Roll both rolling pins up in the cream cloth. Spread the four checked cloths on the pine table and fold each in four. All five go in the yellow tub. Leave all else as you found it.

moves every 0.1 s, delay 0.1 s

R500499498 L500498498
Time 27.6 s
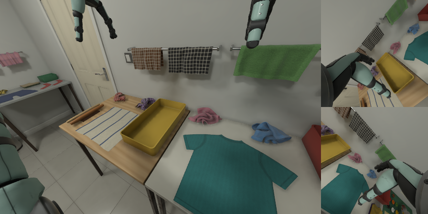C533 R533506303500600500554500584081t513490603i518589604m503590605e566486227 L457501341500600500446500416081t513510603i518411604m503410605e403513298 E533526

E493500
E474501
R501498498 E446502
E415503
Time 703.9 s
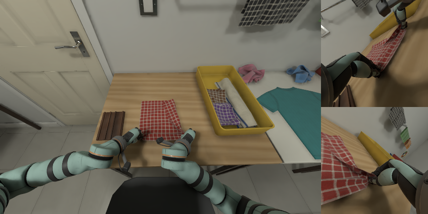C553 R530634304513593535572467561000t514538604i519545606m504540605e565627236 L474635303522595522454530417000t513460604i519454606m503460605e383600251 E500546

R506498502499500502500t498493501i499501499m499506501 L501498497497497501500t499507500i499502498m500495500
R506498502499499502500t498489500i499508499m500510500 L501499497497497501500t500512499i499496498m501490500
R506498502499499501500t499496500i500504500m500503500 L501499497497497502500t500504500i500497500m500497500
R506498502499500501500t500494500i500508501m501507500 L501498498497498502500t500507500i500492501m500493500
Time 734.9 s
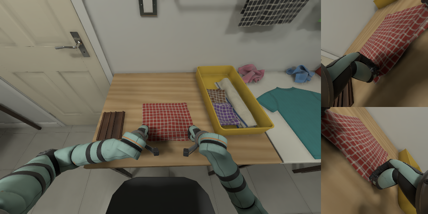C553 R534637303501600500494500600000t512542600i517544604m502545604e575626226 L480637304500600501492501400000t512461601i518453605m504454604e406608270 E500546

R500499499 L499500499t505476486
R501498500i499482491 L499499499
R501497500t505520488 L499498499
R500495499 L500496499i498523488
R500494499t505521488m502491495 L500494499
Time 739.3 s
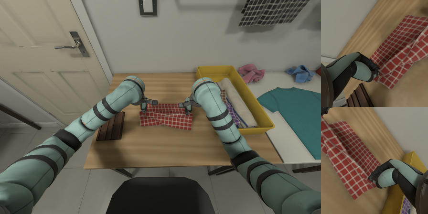C553 R532621328502596471494529596000t512543600i518542604m505544604e574612272 L478621331499596471496471404000t512460601i519454605m505453605e418599286 E500546

R499506512496500500500 L498506514497500500500
R498507511496500500500 L499507512496500500500
R498504505 L499504506
R500500500
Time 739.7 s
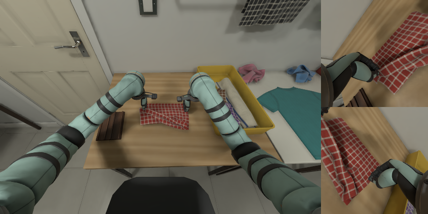C553 R531624334503593464494536593000t512543600i518540603m505544604e573608277 L477624337498594465496465407000t512460601i519454605m505453605e421598288 E500546

hold
Rt505520488i498486492
Rt503513492i499491495m498494497
Rt502506497i500496499m498497499
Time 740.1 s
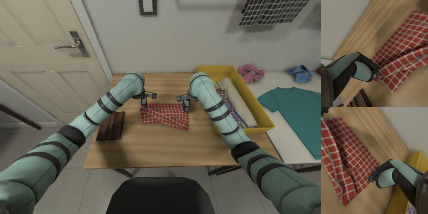C553 R531625334502593464494536593000t512543601i518540603m505544604e573608277 L477624338498594465496465407000t512460601i519454605m505453605e421598288 E500546

Rt500498500i499501501m499500500
Rt499490503i499507503m500502501
Ri500505502
R500496498501500500500t499491503i501505502 L500496495501500500500
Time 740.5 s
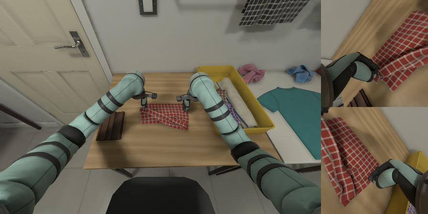C553 R531625334502593464494536593000t512544599i519541604m503544604e573608277 L477625338498594465496465407000t512460601i519454605m505453605e421598288 E500546

R500494497503500500500t499488503i501506502m500504501 L501494491503500500500
R501492495505500501500t499485503i501509502m500506501 L501493486505500499500
R501491493506500501500t499487503i501506502m500505501 L501492481506500499500
R501492492506500500500t500491502i500506501m500505501 L502493479506500500500
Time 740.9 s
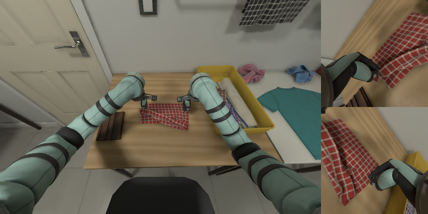C553 R531623334502595469494532595000t511534602i520547606m503547605e574609275 L477623335499595469496469405000t512460601i519454605m505453605e419599286 E500546

R501493492506500500500i499503500m500503500 L501495479505500500500
R502494492505500501500t501496501i499503499m500504500 L501496479505500500500
R502495492504500501500t501499500i498501499m500502499 L502497479504500500500
R501496492505500500500t501498500i499503499m500503500 L502497479504500500500
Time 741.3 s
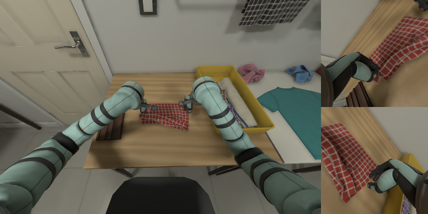C553 R532620331501597477494523597013t511526604i520552606m503552605e577611272 L478621326499597478496478403000t512460601i519454605m505453605e415602283 E500546

R501497491505500500500 L502498479504500500500e498508491
R501498490504500500500t501497501i499504499m501503500 L502499479504500500500t505476486
R501499490504500500500i499502500 L502502479504500500500
R501500490505500500500t501496501i499503500m500504500 L501504480504500500500
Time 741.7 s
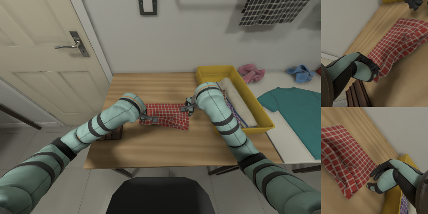C553 R533620328501599484494516599018t512524604i519555605m503555605e578613268 L479621317500599484496484401000t512460601i519454605m505453605e414605279 E500546

R501501490505500501500t500498500m500502500 L501506480503500500500m499511494
R501501490505500501500t500498500i500502500m500502500 L502507481504500500500
R501501491505500500500m500501500 L502508481505500500500t505476485i497523488
R501503491505500500500t500499500 L501509481505500500500
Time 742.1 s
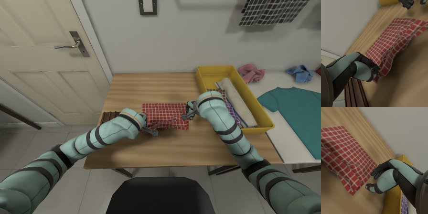C553 R533621324500600492494508599024t513521604i518558605m503558605e581615263 L479624309500600491496491401000t512460602i519454605m504453605e412608273 E500546

R500504492504500500500 L500510483505500500500
R500503493503500500500 L500509486504500500500
R500502495503500500500 L500507490503500500500
R500501497 L500504494502500500500
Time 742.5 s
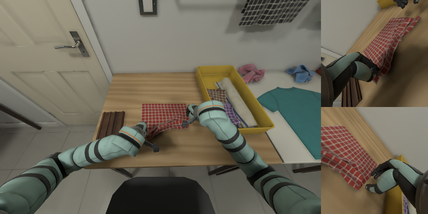C553 R533622321500600498494502600026t512520604i518558605m503559605e584616258 L479629302500600498496498400000t511460601i518454606m503453605e410611268 E500546

R500500498
hold
hold
hold
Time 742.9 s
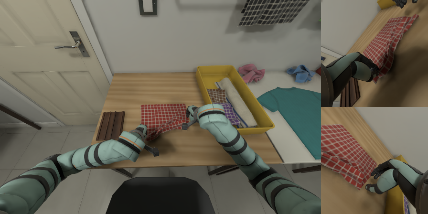C553 R533623320500600500494500600026t512520604i518558605m503559605e585616257 L479630301500600500496500400000t511460601i518454606m503453605e409612267 E500546

hold
hold
L500501497
L500504496t506476486
L500504496t504483491i498517491m500508496
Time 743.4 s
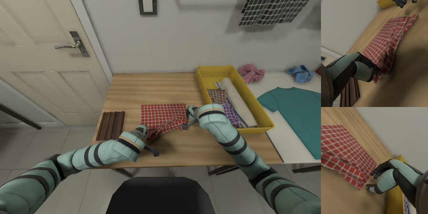C553 R533623320500600500494500600026t512520604i518558605m503559605e585616257 L479630301500600500496500400000t511460601i518454606m503453605e409612266 E500546

L500503496t503498499i499506497m500503499
Lt502513502i499495499m500495500
Lt502515503i498493500m501495500
Lt502516503i499493500m501494500
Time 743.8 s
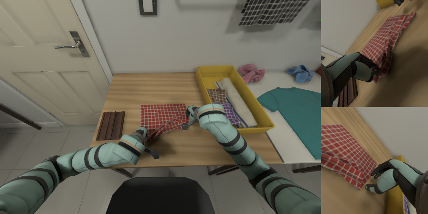C553 R533623320500600500494500600026t512520604i518558605m503559605e585616257 L479632299500600500496500400000t511462602i518453605m503452605e408612266 E500546

Lt500508502m500497501
Lt500502500i500499500m500499500
Lt500502500i500498500m500498500
L500498499t500502500i500497500m500497500
L500497499
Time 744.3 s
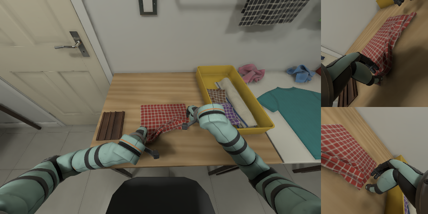C553 R533623320500600500494500600026t512520604i518558605m503559605e585616257 L479632300500600500496500400016t513475604i517446605m503446605e408612266 E500546

hold
L500498499
hold
hold
R499498503t500499500i500501500m500501500 L500497499t500501500
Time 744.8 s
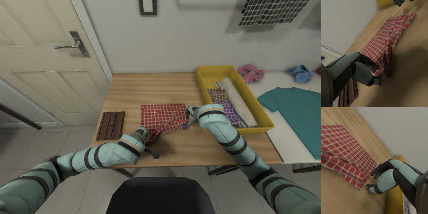C553 R533623320500600500494500600026t512520604i518558605m503559605e585616257 L480632299500600500496500400021t513477605i517444605m503444605e409612265 E500546

R499499507t500498500i500502500m500502500 L500495499t500502500i500498500m500498500
R498499510 L500494500
R497498512t500497500i500502500m500502500 L500493500t500502500m500498500
R497498513i500502500m500502500 L500492500t500502500i500498500m500498500
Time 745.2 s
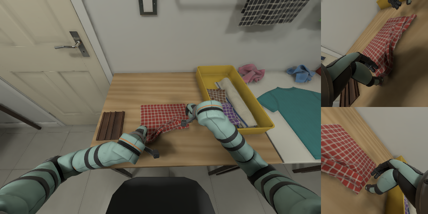C553 R532623324500600500494500600029t512519604i518560605m503560605e584616259 L480630300500600500496500400024t513479605i517442605m503442605e409612265 E500546

R497499513t500497500i500502500m500502500 L500492500t500502500m500498500
R497498513i500502500m500502500 L500492500t500503500i500497500m500497500
R498498513t500498500i500502500m500502500 L500491502i500498500m500498500
R498499513501500500500t500498500i500502500m500502500 L499491510t500504500i500496500m500497500e500494510
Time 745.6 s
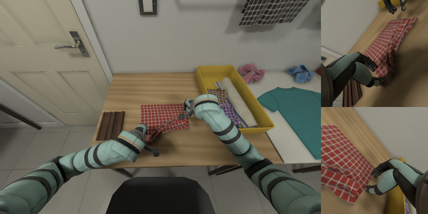C553 R531623331500600500494500600034t512516604i518562605m503563605e583614264 L480627300500600500496500400029t512481605i518440605m503439606e411613265 E500546

R497500513502500499500t501498500i500502500m500502500 L499491519501500500500t500502500i500498500e497489516
R497501513502500498500t501497500i500503500m500503500 L498491532501499500500t500505500i500496500m500496500e497485521
R498503513502500497500 L497491544501498500500t500502500i500499500m500498500e497481525
R498503513502500497500t500498500i500502500 L496493547501498500500t500504500i500497500m500496500e497480524
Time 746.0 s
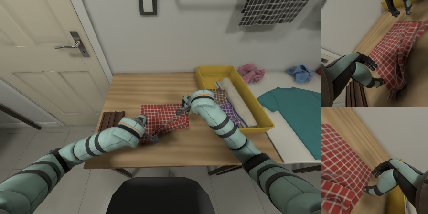C553 R530624337503600502494499600039t513514604i518565605m503565605e582612268 L479624312500600500497500400036t512485605i518436605m503436606e411609272 E500546

R498503512502500498500 L496495546502498500500e498481521
R498504510 L496499542502498500500
R499504510 L497503536502498500500
R499505510 L497508533502498501500i500499500
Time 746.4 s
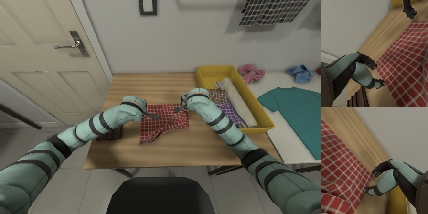C553 R530627342505600503494497600041t513512604i518566605m503566605e581610271 L478623332499600502500502400041t512488605i518434605m503433606e411601281 E500546

R499505509 L497513531502499502500
R499504507 L498513525501499502500
R499502504 L498510517501499501500
R500500501 L499505507
